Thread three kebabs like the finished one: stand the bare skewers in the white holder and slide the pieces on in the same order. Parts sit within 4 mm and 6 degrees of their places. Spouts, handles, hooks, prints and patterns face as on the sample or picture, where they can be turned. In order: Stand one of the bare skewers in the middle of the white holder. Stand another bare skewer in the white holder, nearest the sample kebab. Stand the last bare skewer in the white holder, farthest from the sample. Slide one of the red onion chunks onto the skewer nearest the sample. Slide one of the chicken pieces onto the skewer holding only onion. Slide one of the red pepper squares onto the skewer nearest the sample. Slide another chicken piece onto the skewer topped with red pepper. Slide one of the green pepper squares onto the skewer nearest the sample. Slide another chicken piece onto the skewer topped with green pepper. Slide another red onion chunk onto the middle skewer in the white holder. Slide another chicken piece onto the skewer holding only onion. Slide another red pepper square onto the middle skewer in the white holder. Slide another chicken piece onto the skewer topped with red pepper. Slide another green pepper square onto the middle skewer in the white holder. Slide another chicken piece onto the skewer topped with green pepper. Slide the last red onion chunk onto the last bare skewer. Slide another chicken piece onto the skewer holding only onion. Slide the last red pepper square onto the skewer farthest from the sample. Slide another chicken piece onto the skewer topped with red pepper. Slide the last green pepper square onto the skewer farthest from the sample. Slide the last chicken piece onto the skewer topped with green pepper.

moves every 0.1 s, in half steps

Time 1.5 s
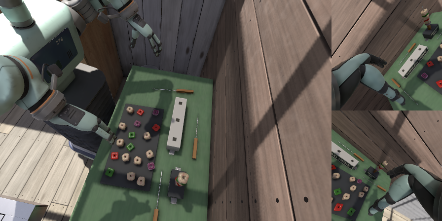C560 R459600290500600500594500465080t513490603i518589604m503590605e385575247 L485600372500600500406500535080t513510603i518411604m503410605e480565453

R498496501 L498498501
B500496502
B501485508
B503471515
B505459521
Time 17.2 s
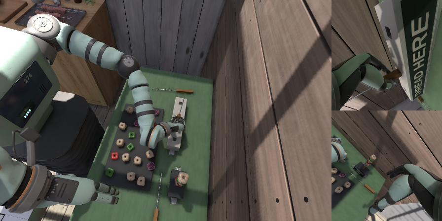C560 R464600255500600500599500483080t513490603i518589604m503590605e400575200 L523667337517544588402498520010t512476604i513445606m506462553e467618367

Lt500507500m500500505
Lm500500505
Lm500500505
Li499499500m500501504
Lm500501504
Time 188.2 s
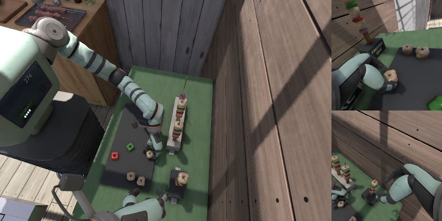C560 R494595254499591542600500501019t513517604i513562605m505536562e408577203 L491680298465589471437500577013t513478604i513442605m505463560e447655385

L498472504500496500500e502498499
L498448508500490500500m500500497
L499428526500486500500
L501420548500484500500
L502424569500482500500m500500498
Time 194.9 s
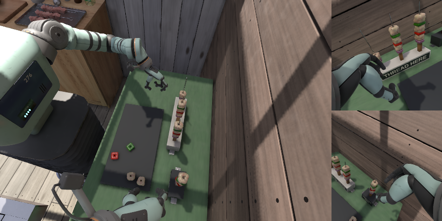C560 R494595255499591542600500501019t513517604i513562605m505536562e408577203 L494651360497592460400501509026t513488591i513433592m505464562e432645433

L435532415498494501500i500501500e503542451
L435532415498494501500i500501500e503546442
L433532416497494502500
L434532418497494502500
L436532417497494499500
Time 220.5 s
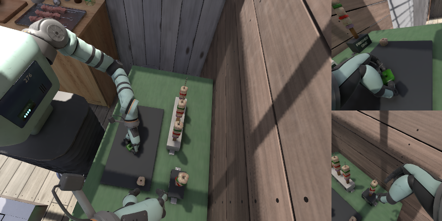C560 R494595254499591542600500501019t513517604i513562605m505536562e408577203 L467685306466589470435500576018t514483591i514441591m506463562e439658404

Li500501500
Lt500498499i501503499m500500499
Lt500495498i501506498m500500497
Lt500492498i501508497
Lm500500497
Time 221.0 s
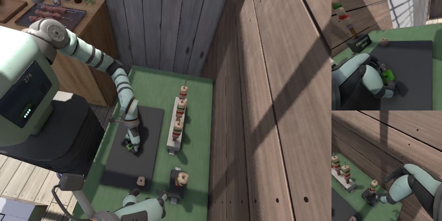C560 R494595254499591542600500501019t513517604i513562605m505536562e408577203 L467685306466589470435500576015t514481590i514443591m506463560e439658404

Lt501491497i502510496m500500497
Lt501490497
L499492503i502511496m500500497
L499472503500496500500
L501446506500490500500m500500497e510492501
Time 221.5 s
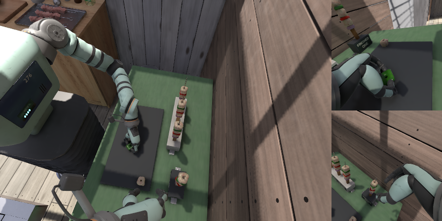C560 R494595254499591542600500501019t513517604i513562605m505536562e408577203 L467683306466589470434500575014t514480591i515445591m506463556e440658405

L515428521500486500500t501492496i501508497
L530420538500484500500t501495497i500504499m500500498
L541424552500484500500t501494497i501505498m500499498
L549432562498484501500t501493497i501507498
L552436567498482501500t500492496i501509497
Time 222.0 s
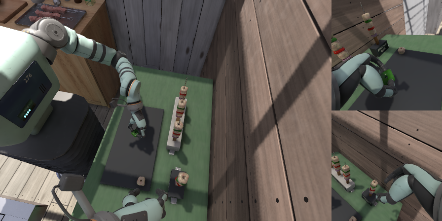C560 R494595254499591542600500501019t513517604i513562605m505536562e408577203 L476664317471589465424500565014t514480592i515444591m506462553e446649413

L552438567500482500500t500491496
L553438564500484500500t500490495i501510496e511458538
L553438564500484500500t501492496i502508497e510460536
L551440565502484499500t501493496i501507497e510456536
L551438565500484500500t501496497i501504499e508454533
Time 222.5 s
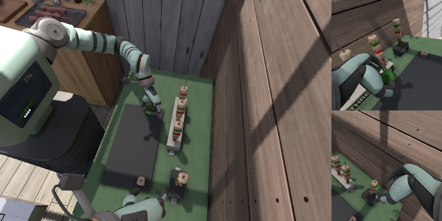C560 R494595255499591542600500501019t513517604i513562605m505536562e408577203 L491647334477589461414500551014t514480592i515444591m506462552e448637424

L554436566500482500500e506454529
L554438566500482500500
L550440563500484500500
L550438563502484499500
L553438564502482499500
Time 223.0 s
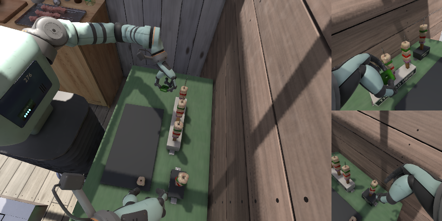C560 R494595255499591542600500501019t513517604i513562605m505536562e408577203 L506631352483589458407500537014t515480591i515443592m506462552e449624432

L555440560500482500500
L564452548500482500500
L572468531502480499500t499496498i500507498e528484474
L563488504501482497500t500495497i501508497
L548504487501488497500t500493497i501509496
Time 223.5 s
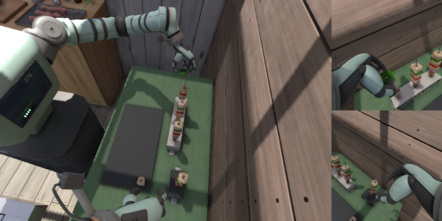C560 R494595255499591542600500501019t513517604i513562605m505536562e408577203 L524621363490589455402500521014t515480591i514443592m506462552e455616430

L524506486t500492497i502510496
L503502493500498500500t500491496i502511495
Lt500494497i501508497
Lt500496498i500505499
L498498501
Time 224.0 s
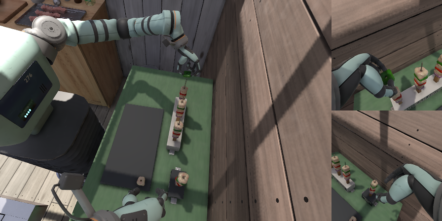C560 R494594255500591542600500501019t513517604i513562605m505536562e408577203 L527622361491589455402500518014t514480591i514444591m506462552e456617427

hold
L499500498i501506498
L497504499
L497510499
L497518499
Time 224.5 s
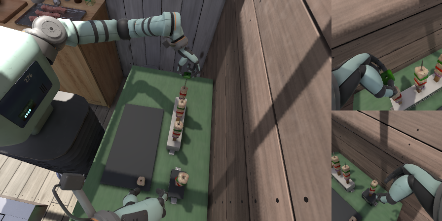C560 R494595255499591542600500501019t513517604i513562605m505536562e408577203 L527623361491589455402500519014t514480591i514443592m506462552e456618427

L498524501
L498526501
L497538499t500495497i501506498
L499556498t499494497i501507498
L500564500t499492496i501508497
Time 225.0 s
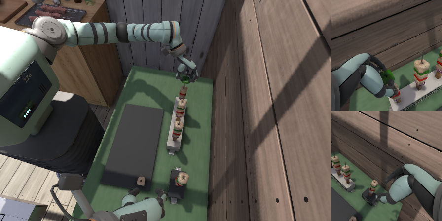C560 R494594255500591542600500501019t513517604i513562605m505536562e408577203 L527632361492589455402500519014t515480591i515444591m506462552e454623427

L500562500t499491496i501509497
L499552498t500490496i502510497
L497538499t500489495i502511496
L498522501
hold
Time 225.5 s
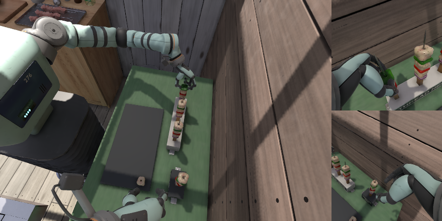C560 R494594255500591542600500501019t513517604i513562605m505536562e408577203 L527643361492589455402500518013t515480591i515444591m506462552e452629427

L498504501
L498498501
L500496500
hold
hold
